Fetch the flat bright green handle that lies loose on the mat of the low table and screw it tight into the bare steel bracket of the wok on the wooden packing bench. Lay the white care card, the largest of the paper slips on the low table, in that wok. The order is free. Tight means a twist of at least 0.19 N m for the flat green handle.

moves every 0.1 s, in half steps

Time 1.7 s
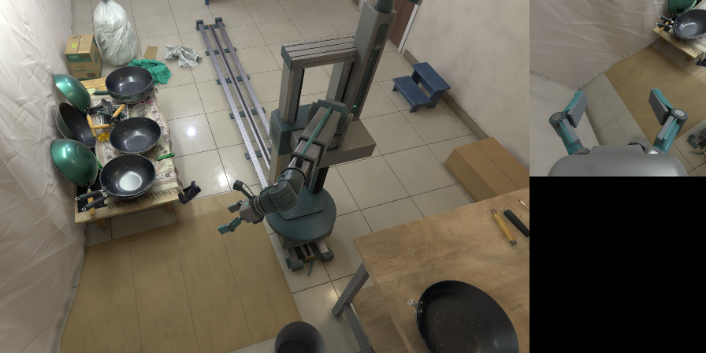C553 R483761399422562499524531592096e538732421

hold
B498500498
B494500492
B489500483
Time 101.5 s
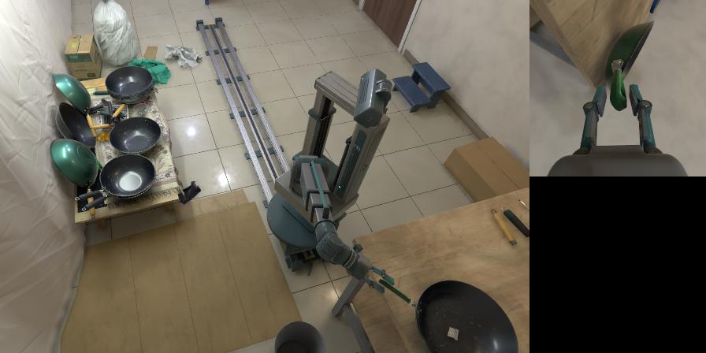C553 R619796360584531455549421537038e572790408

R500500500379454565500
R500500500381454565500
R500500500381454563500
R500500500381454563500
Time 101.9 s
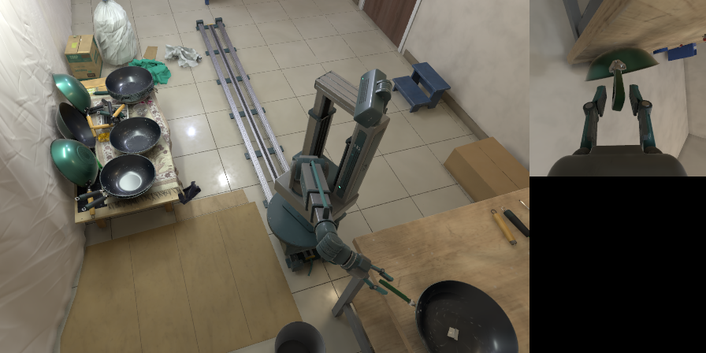C553 R619796360584532456549491587038e572789408

R500500500379454563500
R500500500379456563500
R500500500379456563500
R500500500386458561462
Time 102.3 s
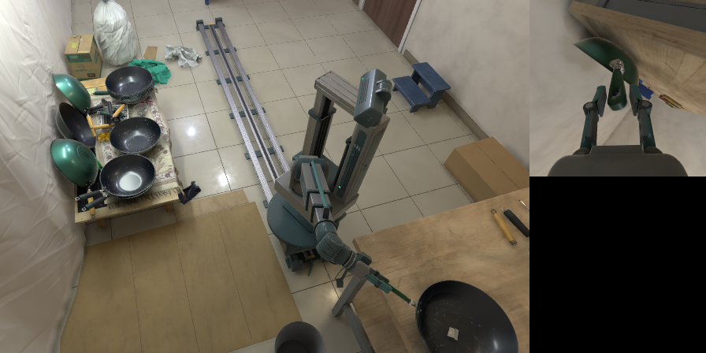C553 R619796360584532455513568572038e572790408

R500500500423470543500
R500500500460484522500
hold
R500500500498500501500
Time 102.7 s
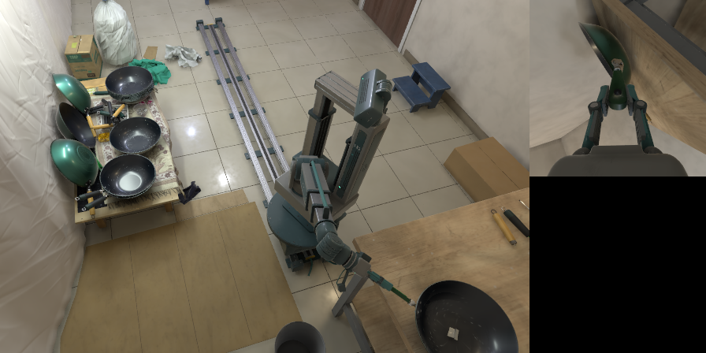C553 R619796360584532455496585552027e572789408

hold
R500500500507504496500
R500500500542516478500
R500500500581530456500
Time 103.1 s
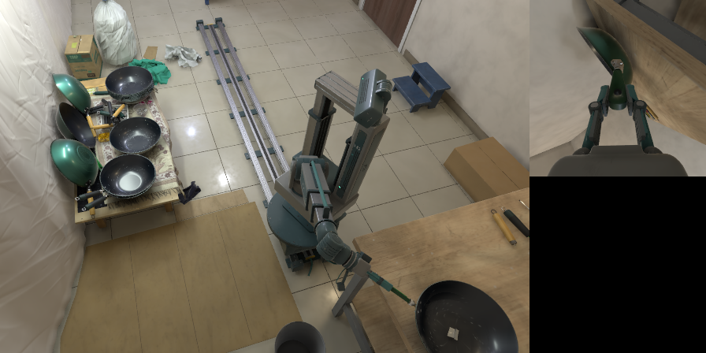C553 R619796360584532455505576564026e572789408

R500500500608540442500
R500502500617544438500
R500502500619546437500
R500502500621546437500
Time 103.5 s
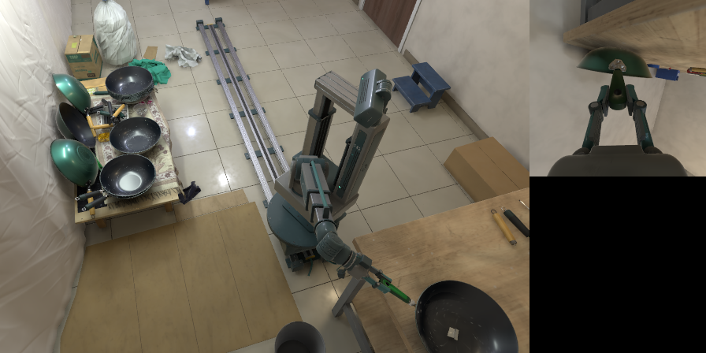C553 R619796360583531455545507589026e572790408

R500500500621544437500
R500500500621544437500
R500500500621544437500
R500500500621544437500
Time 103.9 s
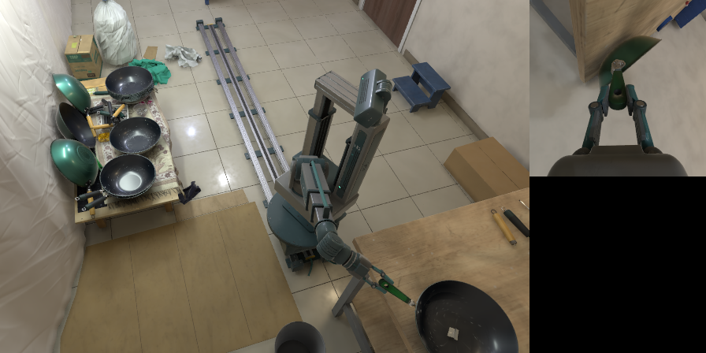C553 R619796360583532455553431549026e573789408

R500500500621544435500
R500500500619544435500
R500502500619544435500
R500500500621546435500
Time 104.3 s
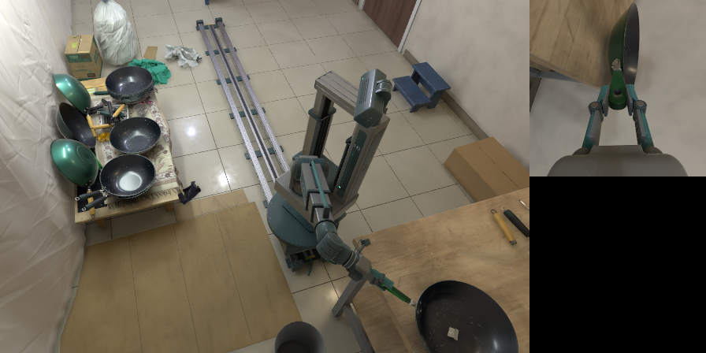C553 R619796360583532455522406473026e573789408

R500500500621546435500
R500500500621546435500
R500502500619544435500
R500502500619544437500
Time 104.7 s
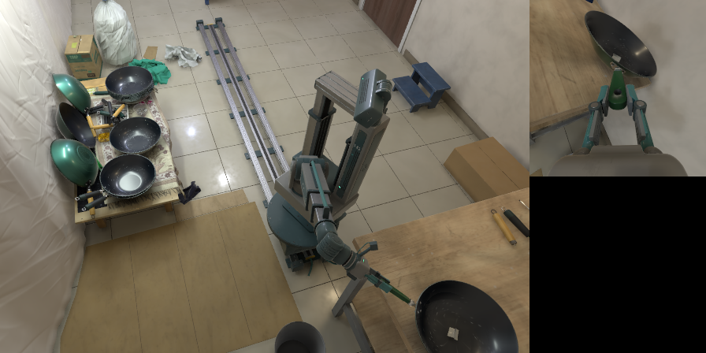C553 R619796360584531455474451417026e572789408

R500500500621544437500
R502500499621546437500
R502500499621546437500
R500502500614542441512
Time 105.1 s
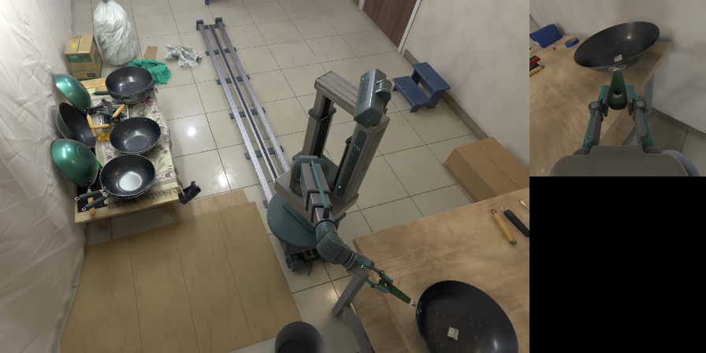C553 R619796360583532455446532422026e573789408

R500502500580528459500
R500502500540514478500
hold
hold
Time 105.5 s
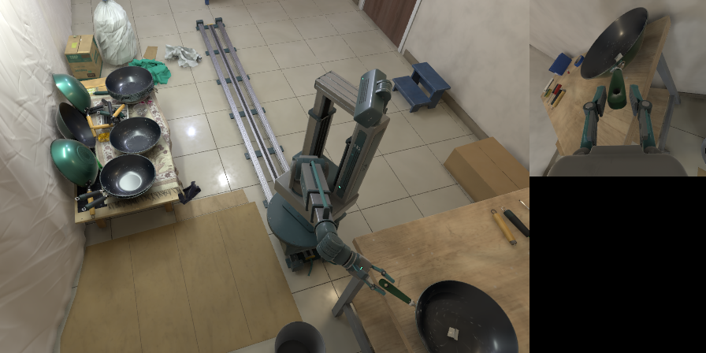C553 R619796360584532455445558439038e573790408

hold
R500500500458484522500
R500500500417468544500
R500500500388458561500
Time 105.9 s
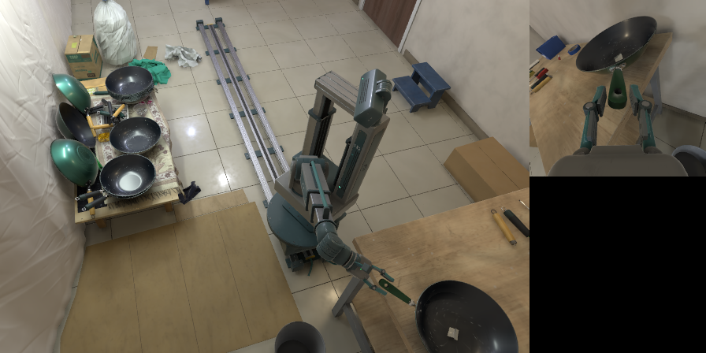C553 R619796360584532455447527420038e572790408

R500500500383456562500
R500500500381454563500
R500500500381454563500
R500500500379454565500
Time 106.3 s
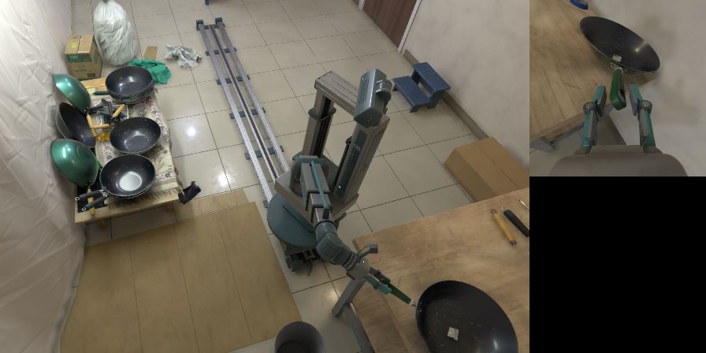C553 R619796360584532455477447419038e572790408

R500500500379454565500
R500500500379454565500
R500500500381454563500
R500500500381454563500
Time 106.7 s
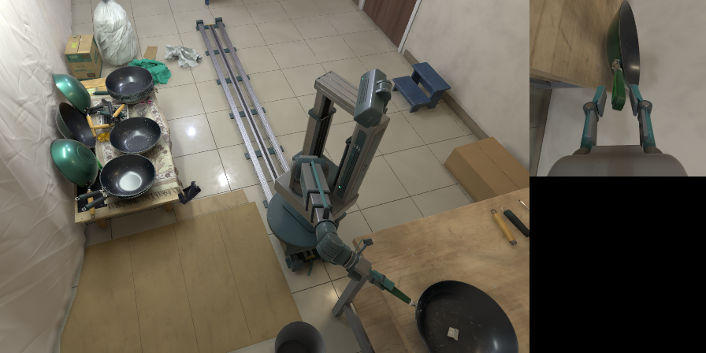C553 R619796360584532455524406478038e572789408

R500500500381454563500
R500500500379454563500
R500500500379454563500
R500500500379456563500
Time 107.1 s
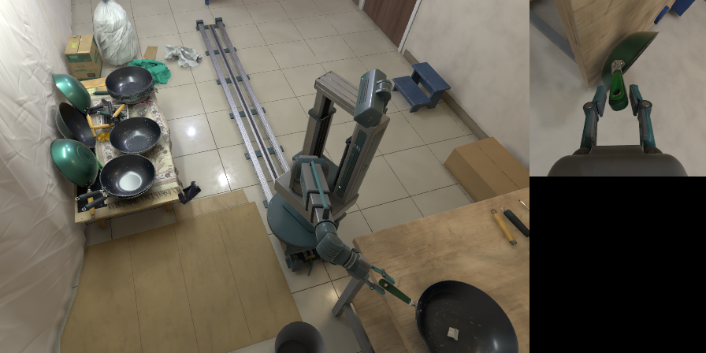C553 R619796360584531456553435554038e572790407

R500500500381456565500
R500500500381456565500
R500500500381454565500
R500500500379454563500
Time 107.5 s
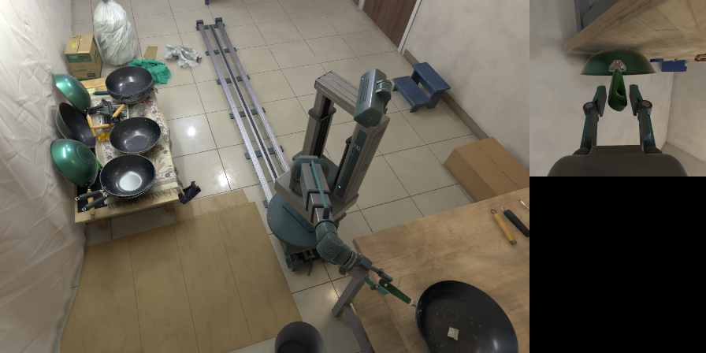C553 R619796360584532455543512589038e573789408

R500500500379454563500
R500500500379454563500
R500500500388458561462
R500500500423470543500
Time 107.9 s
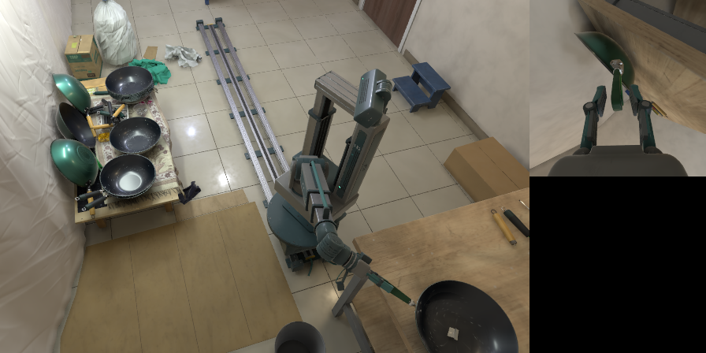C553 R619796360584532455503579561038e572790408

R500500500460486522500
R500500500
hold
hold
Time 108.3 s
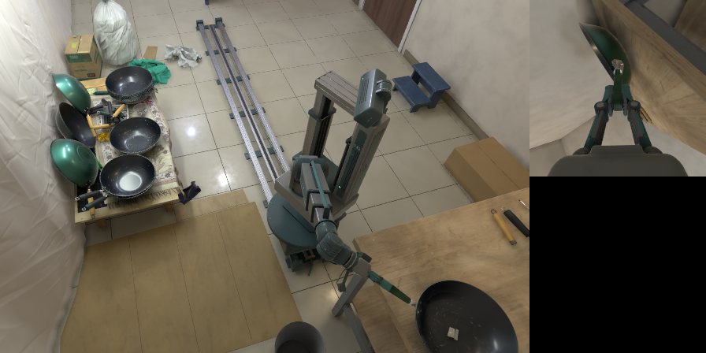C553 R619796360583532455496585553012e573789408

hold
hold
R500500500507502496500
R500500500542516478500
R500500500581530456500
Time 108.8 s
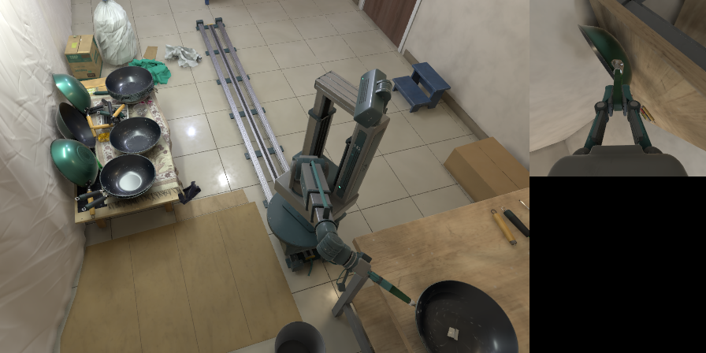C553 R619796360583532455501581559012e573789408

R500500500608540442500
R500500500617544438500
R500500500619544435500
R500500500621544435500
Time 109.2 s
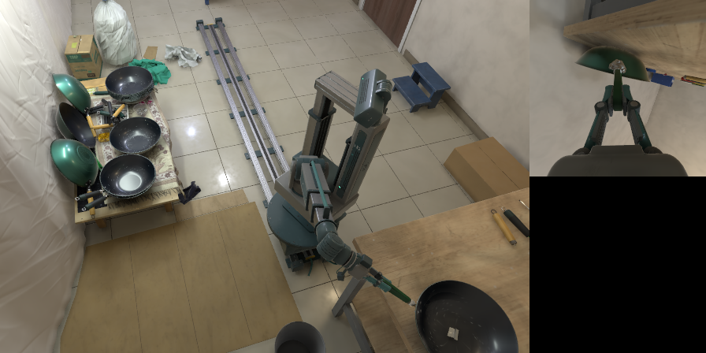C553 R619796360583532455541518589012e573789408

R500500500621544435500
R500500500621544437500
R500500500621546437500
R500500500621544437500
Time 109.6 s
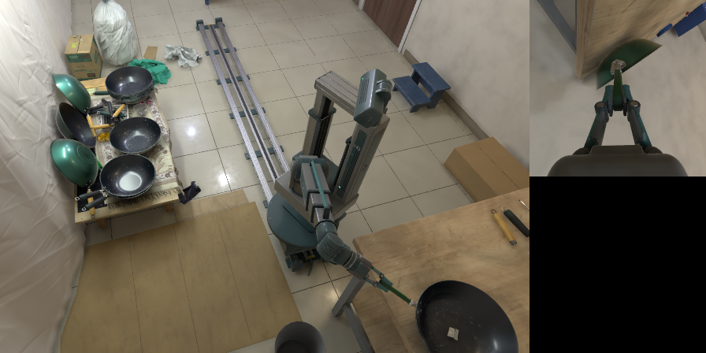C553 R619796360583532455554439557012e573789408

R500502500621544435500
R500502500619544435500
R502500501621544437500
R502500501621544437500
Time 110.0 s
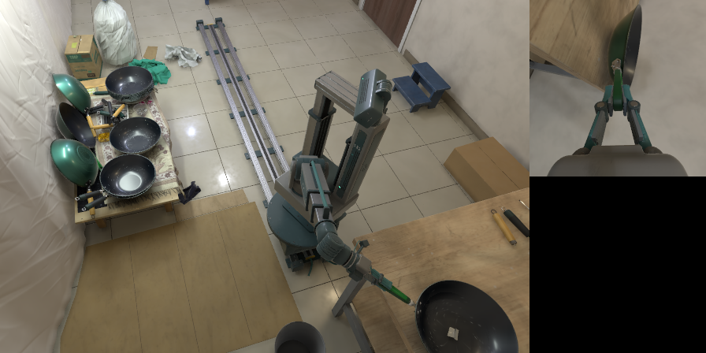C553 R619796360583532455527405483012e573790408

R502500499621544435500
R500502500621544435500
R502502499621544435500
R502500499621544435500
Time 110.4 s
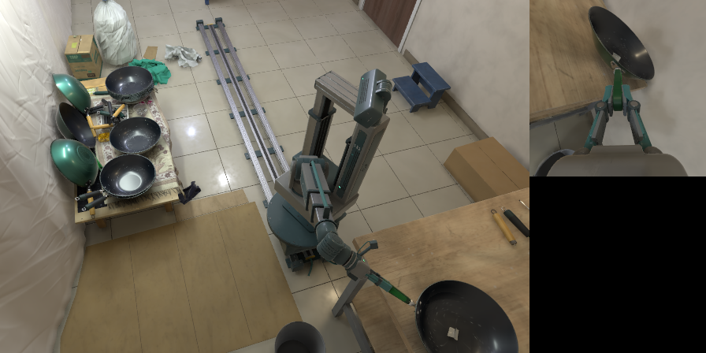C553 R619796360583532455479442421012e573789408

R502500499619544435500
R502500499619544435500
R502502499619544435500
R502502499614542439526
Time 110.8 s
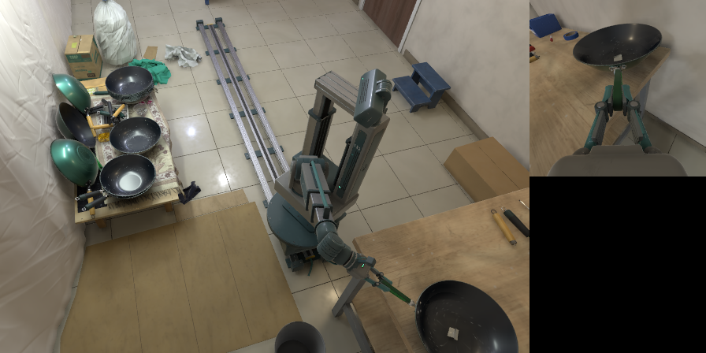C553 R619796360583532455447522418012e573789408

R502502499579530457500
hold
R500500500512504492500
hold
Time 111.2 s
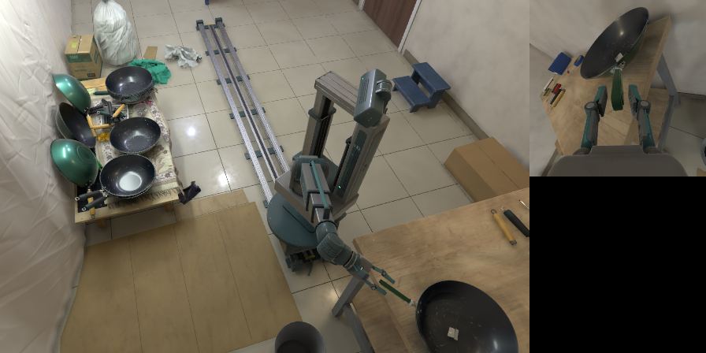C553 R620796360584532455446558439038e573790407

hold
hold
hold
R500500500458484522500
R500500500417470544500
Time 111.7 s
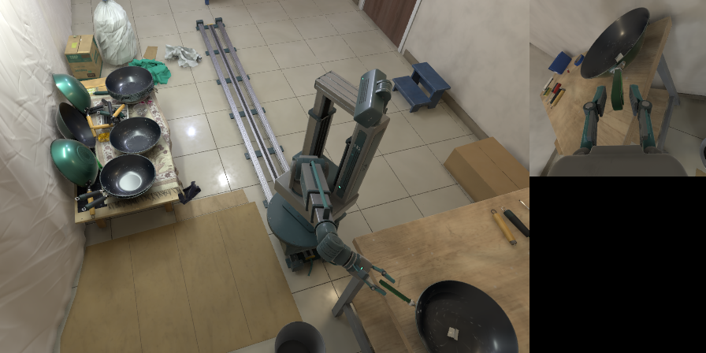C553 R620796360584532456446552434038e573790407

R500500500388458561500
R500500500381456563500
R500500500381454563500
R500500500381454563500
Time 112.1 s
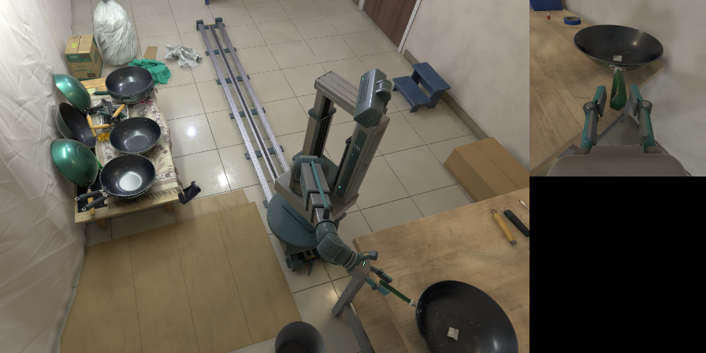C553 R620796360584532455462475411038e573790408

R500500500381454565500
R500500500379454565500
R500500500379454563500
R500500500379454563500
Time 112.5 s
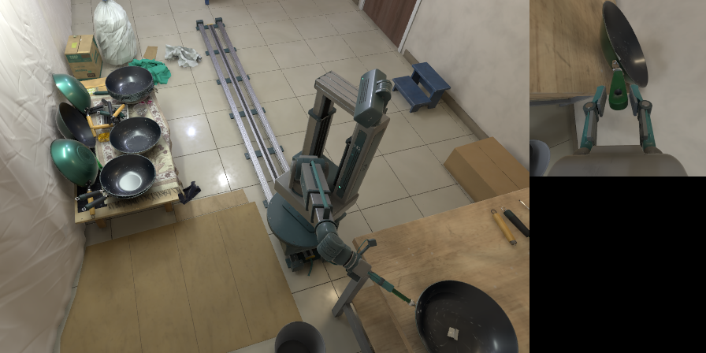C553 R620796360584532455507413451038e573789407

R500500500381454563500
R500500500381456563500
R500500500381456563500
R500500500379454565500
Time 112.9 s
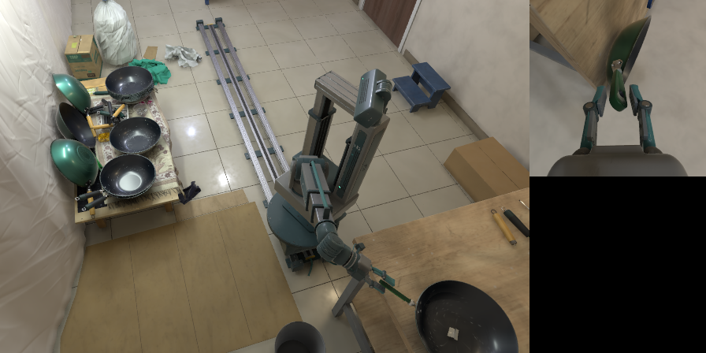C553 R620796360584532455546416527038e573790408

R500500500379454565500
R500500500379454565500
R500500500381454563500
R500500500381454563500
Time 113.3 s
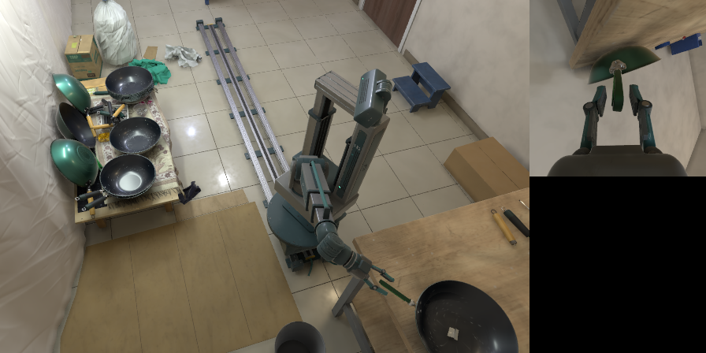C553 R620796360584532455552481583038e573789407

R500500500381454563500
R500500500379456563500
R500500500379456563500
R500500500386458561462
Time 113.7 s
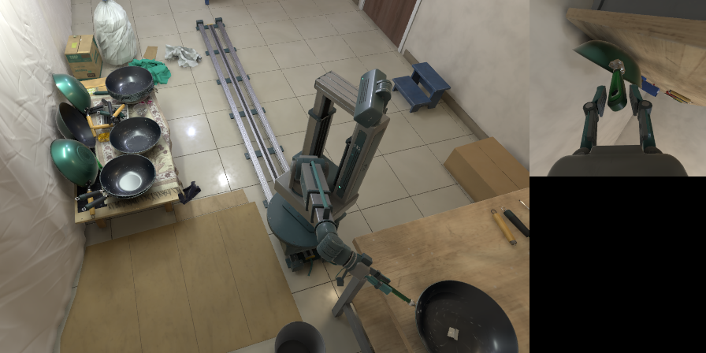C553 R620796360584531455519561577038e573790408

R500500500423470543500
R500500500460484522500
hold
hold
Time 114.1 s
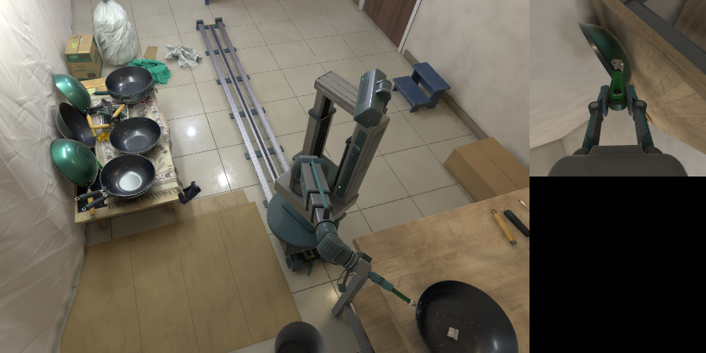C553 R620796360584532455496585553026e573789407

hold
R500500500507504496500
R500500500542516478500
R500500500581530456500
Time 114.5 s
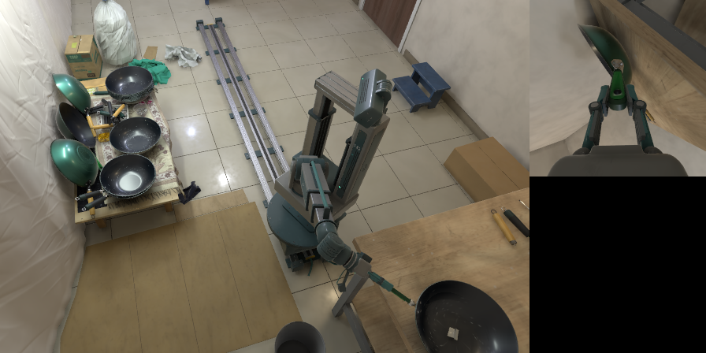C553 R620796360584532455501581559026e573789408

R500500500608542442500
R500500500617544438500
R500500500619546437500
R500502500621544437500
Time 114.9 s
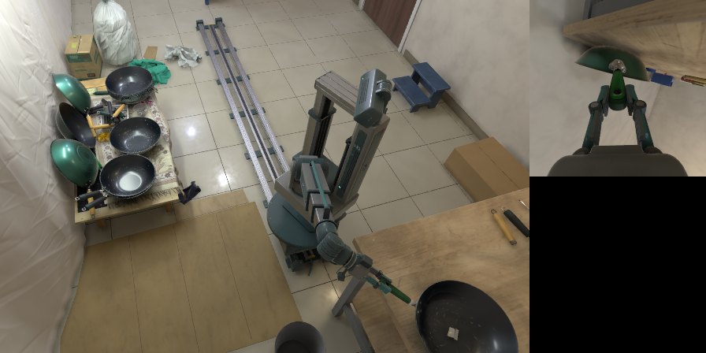C553 R620796360583532455541518589026e573790408

R500502500621544437500
R500502500621544437500
R500500500621544437500
R500500500621544437500
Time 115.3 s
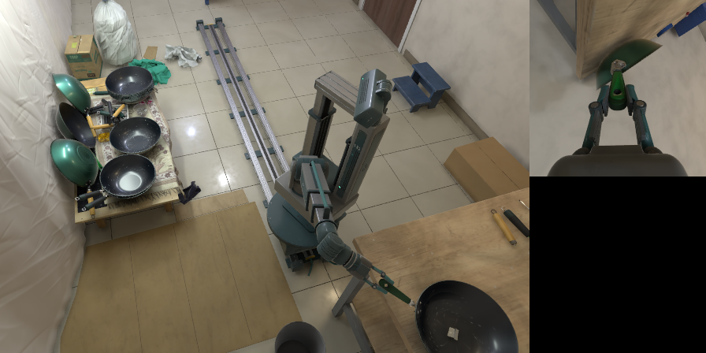C553 R620796360583532455554439557026e573790408

R500500500621544435500
R500500500621546435500
R500500500621546435500
R500500500619546437500
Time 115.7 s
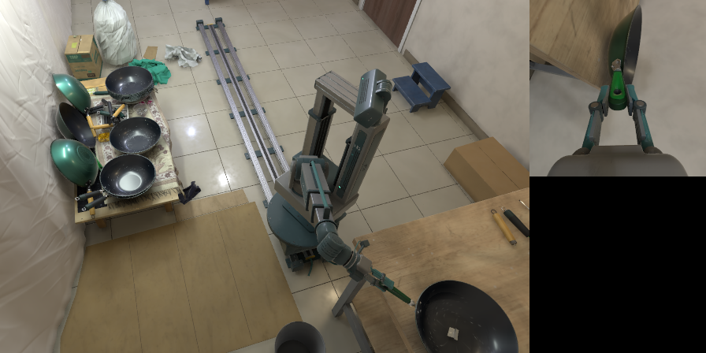C553 R620796360583532455527405483026e573789408

R500500500619544435500
R500502500619544435500
R500502500621546435500
R500500500621546437500
